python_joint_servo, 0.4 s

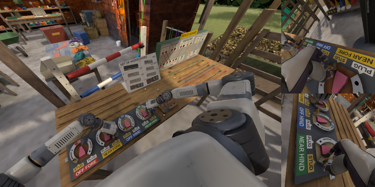R joints 39 78 -80 107 96 -24 -44, 397 -324 912, 0 -1 -100, 56 83 -1, 12, tips 15 28 125, 15 66 126, 6 44 74, -10 40 66, -22 39 59. L joints 50 24 -80 89 89 -67 -70, 393 -6 911, 0 1 -100, 58 82 0, 11, tips 15 -29 124, 15 -65 126, 6 -43 74, -10 -40 66, -22 -39 59. Torso joints 863. Base. Camera 115 -43 1572, 55 -37 -75, -55 -83 0
right.servo_j([0.680, 1.360, -1.396, 1.866, 1.667, -0.410, -0.774])
right.gripper.move(0.012)
right.move_thumb(0.015, 0.028, 0.125)
right.move_index(0.015, 0.066, 0.126)
right.move_middle(0.006, 0.044, 0.074)
right.move_ring(-0.010, 0.040, 0.066)
right.move_little(-0.022, 0.039, 0.059)
left.servo_j([0.872, 0.423, -1.397, 1.561, 1.545, -1.169, -1.224])
left.gripper.move(0.011)
left.move_thumb(0.015, -0.029, 0.124)
left.move_index(0.015, -0.065, 0.126)
left.move_middle(0.006, -0.043, 0.074)
left.move_ring(-0.010, -0.040, 0.066)
left.move_little(-0.022, -0.039, 0.059)
torso.move(0.863)
base.move(0.000, 0.000, 0.000)

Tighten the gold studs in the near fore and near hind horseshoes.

right.servo_j([0.711, 1.239, -1.300, 1.681, 1.965, -0.865, -1.493])
right.move_thumb(0.015, 0.027, 0.124)
right.move_index(0.015, 0.065, 0.125)
right.move_middle(0.006, 0.044, 0.073)
right.move_ring(-0.010, 0.041, 0.065)
right.move_little(-0.021, 0.039, 0.059)
left.servo_j([0.761, 0.543, -1.352, 1.771, 1.200, -0.923, -0.583])
left.gripper.move(0.010)
left.move_index(0.015, -0.065, 0.125)
left.move_middle(0.006, -0.043, 0.073)
left.move_little(-0.021, -0.039, 0.059)
